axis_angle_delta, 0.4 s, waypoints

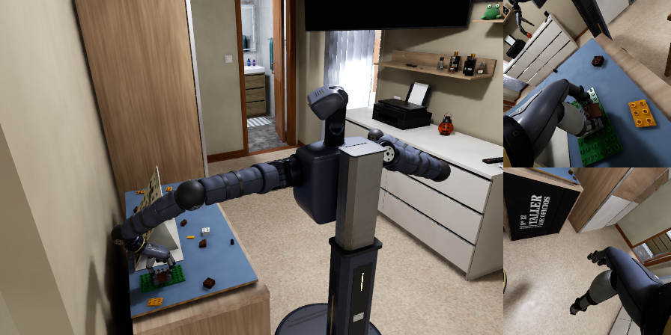R 388 -333 934, 0 0 -100, 86 50 0, 96, tips 15 -12 123, 21 106 124, 4 106 125, -13 107 122, -28 104 102. L 113 672 824, 0 0 -100, 0 100 0, 30, tips 15 -22 124, 24 -67 125, 6 -66 125, -10 -42 56, -22 -42 51. Base. Camera -965 680 1681, 86 -30 -40, -35 -94 -5

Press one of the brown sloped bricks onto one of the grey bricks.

right thumb: 0.0 0.0 0.0; index: 0.0 0.0 0.0; ring: 0.0 0.0 0.0
left position: 0.0 0.1 2.7; rotation: -0.82 0.36 -0.45 0.1; gripper: 4.3; thumb: 0.0 0.6 0.0; index: 0.0 -0.9 0.0; middle: 0.0 -0.9 0.0; ring: 0.0 0.2 0.5; little: 0.0 0.2 0.4
base: 0.0 0.0 0.0
